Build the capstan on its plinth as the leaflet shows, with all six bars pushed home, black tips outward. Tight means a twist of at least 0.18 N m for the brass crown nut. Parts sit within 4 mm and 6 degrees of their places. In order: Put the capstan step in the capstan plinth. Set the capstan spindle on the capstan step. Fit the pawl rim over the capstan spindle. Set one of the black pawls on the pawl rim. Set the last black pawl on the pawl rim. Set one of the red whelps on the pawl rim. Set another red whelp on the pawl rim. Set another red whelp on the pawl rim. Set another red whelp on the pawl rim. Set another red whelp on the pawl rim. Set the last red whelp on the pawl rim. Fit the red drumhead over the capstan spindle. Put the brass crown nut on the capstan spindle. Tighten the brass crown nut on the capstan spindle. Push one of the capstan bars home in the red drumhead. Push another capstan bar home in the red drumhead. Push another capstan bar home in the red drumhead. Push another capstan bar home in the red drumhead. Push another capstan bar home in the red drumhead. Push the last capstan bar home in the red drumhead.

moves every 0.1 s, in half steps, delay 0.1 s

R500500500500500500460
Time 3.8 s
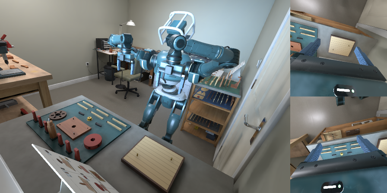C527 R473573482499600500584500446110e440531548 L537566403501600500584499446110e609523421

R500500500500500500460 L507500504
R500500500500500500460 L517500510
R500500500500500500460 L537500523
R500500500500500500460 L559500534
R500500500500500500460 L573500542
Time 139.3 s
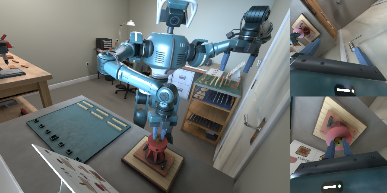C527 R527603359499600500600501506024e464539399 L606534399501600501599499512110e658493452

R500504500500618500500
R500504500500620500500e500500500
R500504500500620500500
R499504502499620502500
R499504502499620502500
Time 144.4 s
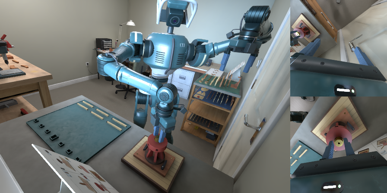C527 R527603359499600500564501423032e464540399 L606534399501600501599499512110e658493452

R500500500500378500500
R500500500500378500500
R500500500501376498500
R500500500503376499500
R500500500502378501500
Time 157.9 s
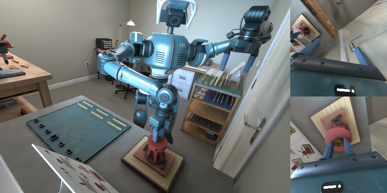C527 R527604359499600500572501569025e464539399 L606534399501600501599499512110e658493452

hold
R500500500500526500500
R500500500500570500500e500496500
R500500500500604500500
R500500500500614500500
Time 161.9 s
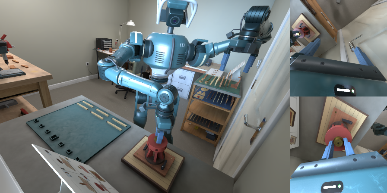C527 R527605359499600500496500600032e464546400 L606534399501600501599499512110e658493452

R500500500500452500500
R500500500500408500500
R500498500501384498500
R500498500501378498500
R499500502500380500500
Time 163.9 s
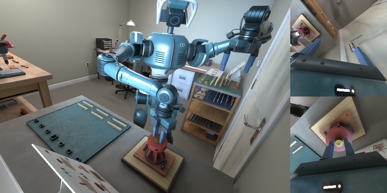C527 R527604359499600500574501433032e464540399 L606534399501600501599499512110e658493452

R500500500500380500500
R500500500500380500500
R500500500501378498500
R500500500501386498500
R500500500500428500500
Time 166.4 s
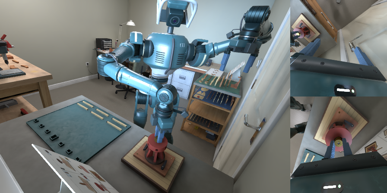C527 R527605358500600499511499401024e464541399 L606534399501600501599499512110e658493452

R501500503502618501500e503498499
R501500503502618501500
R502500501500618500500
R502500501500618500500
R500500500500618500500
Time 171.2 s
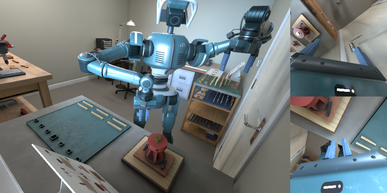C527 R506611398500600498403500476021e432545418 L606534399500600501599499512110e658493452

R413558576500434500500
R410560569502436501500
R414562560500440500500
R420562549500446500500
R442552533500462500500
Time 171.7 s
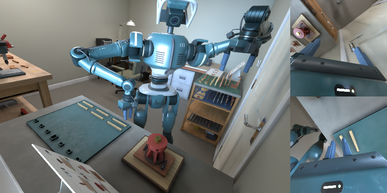C527 R486625415501600499428500430021e418543435 L606534399500600501599499512110e658493452

R469538516500478500500
R487520506
hold
hold
hold
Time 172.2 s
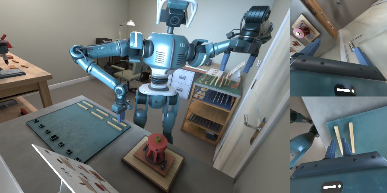C527 R477634419501600499443500418021e414543442 L606534399501600501599499512110e658493452

R499510497
R499520497500498500500
R498526499
R500522500
R499514502
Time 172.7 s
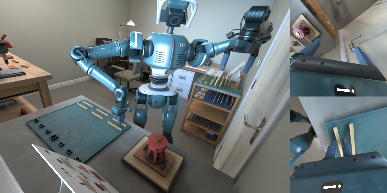C527 R477638419501600499444500417021e415545441 L606534399501600501599499512110e658493452

hold
hold
R501500498500500500479
hold
hold
hold
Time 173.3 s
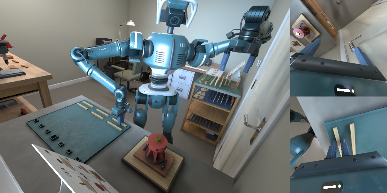C527 R477639419501600499444500417009e416545441 L606534399501600501599499512110e658493452

hold
hold
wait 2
R501482498500498500500
R504460490500494500500
R514436466500480500500e499474490
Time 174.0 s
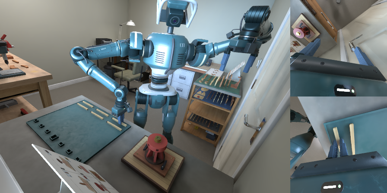C527 R477635418501600499445500416009e415544441 L606534399501600501599499512110e658493452

R525420440500462500500
R534418415502446501500
R535428397502438501500
R533436386500432500500
R530444380498428499500
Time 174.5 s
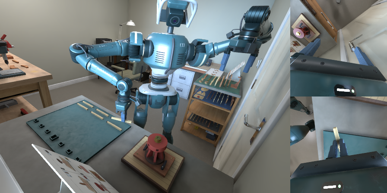C527 R485615396501600500490500401009e421538429 L606534399501600501599499512110e658493452

R529450377498426499500e552478431
R531456378499424502500
R533458377499424502500
R540460379498426499500
R549462382498426499500
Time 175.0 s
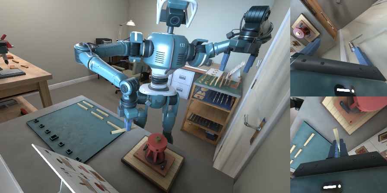C527 R493604367500600501548501412009e434535415 L606534399501600501599499512110e658493452

R558462388497424501500
R571462396497424501500
R581466407497426501500
R587486424497430501500
R584510439497438501500
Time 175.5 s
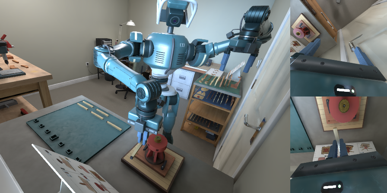C527 R512594341500600501592500461009e460533399 L606534399501600501599499512110e658493452

R566550461497454501500
R545578476497470501500
R521578489497484501500
R508556495
R500530500500498500500
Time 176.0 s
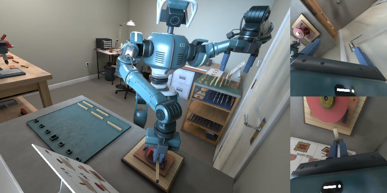C527 R525607333500600500600500492009e485540396 L606534399501600501599499512110e658493452

R500512500
hold
hold
R499500502499500502509
hold
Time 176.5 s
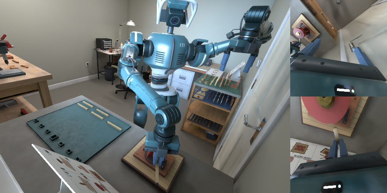C527 R525610333500600500600500492009e486542396 L606534399501600501599499512110e658493452

R500498504497500501500
R500498507
R501496510497498501500
R501496510497498501500
R504498509497500501500
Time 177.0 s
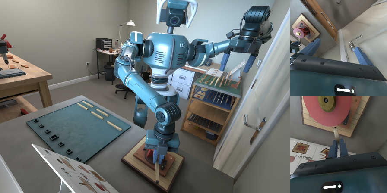C527 R525609335499600498600501493009e482541396 L606534399501600501599499512110e658493452

R501500510
R501500510
R501498510
R502498513
R502500513
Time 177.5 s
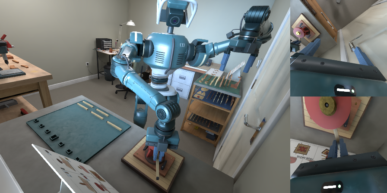C527 R525609338499600497600501493009e479540396 L606534399501600501599499512110e658493452

R502502513
R501502514
R501500498
R501500494500500500509
R500500496500500500500
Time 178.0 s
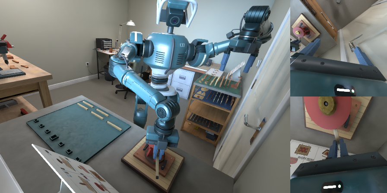C527 R526609338499600497600501493009e478540396 L606534399501600501599499512110e658493452

hold
hold
hold
R501500491
R499500483
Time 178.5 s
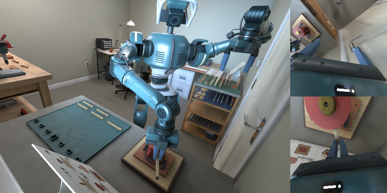C527 R525609338499600497600501493010e479540396 L606534399501600501599499512110e658493452

R499502478
R499500478
hold
R500500496
hold
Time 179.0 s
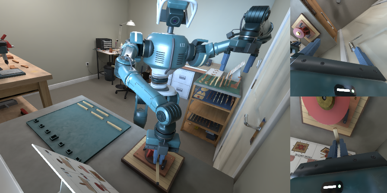C527 R525609334499600497600501493010e483541396 L606534399501600501599499512110e658493452

hold
R500500500500500500490
hold
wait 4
R499500502503500499509
R500498507508502498500
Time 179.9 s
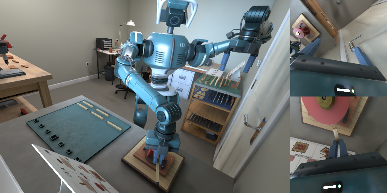C527 R525609334499600497600501493009e484541396 L606534399501600501599499512110e658493452

R502498513514504497500
R503498514515504495500
R502500513512504496500
R502500513506502499500
R502500513
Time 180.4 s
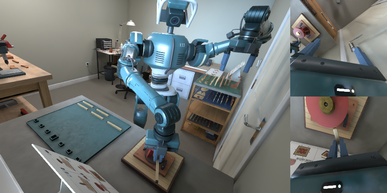C527 R526609337502600507599498489009e486542396 L606534399501600501599499512110e658493452

R500498512
R500498512
R502500513
R501502514
R501502514500500500500
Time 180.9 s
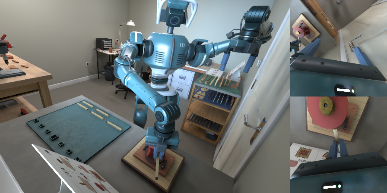C527 R526608339502600507599499489010e481541396 L606534399501600501599499512110e658493452

R502500515500500500509
R502500515
R501500514500500500500
R502500513498500499500
R502500513
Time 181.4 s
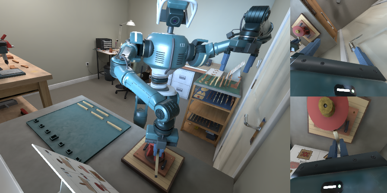C527 R526608343502600506599499489010e477541397 L606534399501600501599499512110e658493452

R500500512
R501500510
R502500508
R501500506
hold
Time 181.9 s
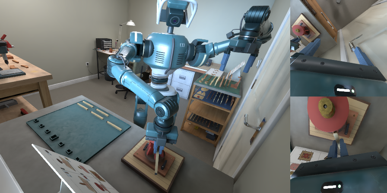C527 R526608345502600506599498489010e475541397 L606534399501600501599499512110e658493452

hold
R498502499
R499502494497500501500
R500504493
R500506493500500500500
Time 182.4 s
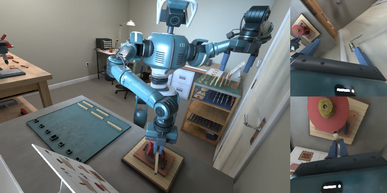C527 R526609344502600505599499489010e475541397 L606534399501600501599499512110e658493452

R501506491
R499506490
R501504491
R499506490
R499506490
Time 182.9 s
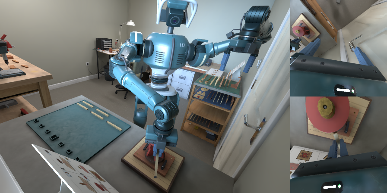C527 R526610342502600505599498489009e478542397 L606534399501600501599499512110e658493452

R499506490
R501504491
R501506491
R499506490
R499506490
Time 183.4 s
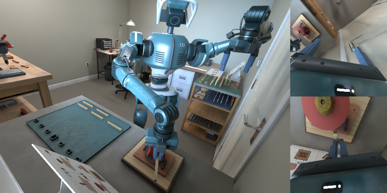C527 R526612340502600505599498489009e481543397 L606534399501600501599499512110e658493452

R499506490
R498506492
R498506492
R499504490
R499502486
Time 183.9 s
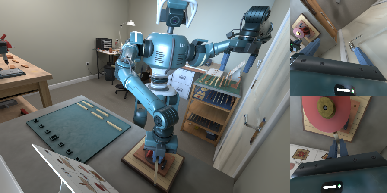C527 R526613338502600505599498489010e484544397 L606534399501600501599499512110e658493452

R499500483
R500500488
hold
hold
hold
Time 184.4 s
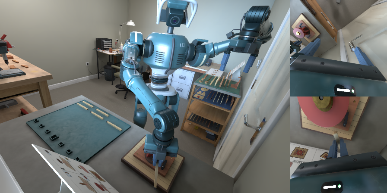C527 R526613335502600505599498489009e489544397 L606534399501600501599499512110e658493452

R497480501
R493460503
R479442515
R458440530499500502500
R430464549497498501500
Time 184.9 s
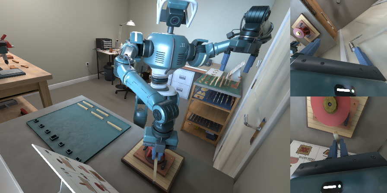C527 R523604337502600504599499489009e482540396 L606534399500600501599499512110e658493452

R408500565
R397532572500498500500
R396550574499498502500
R397562575
R401568573497498501500
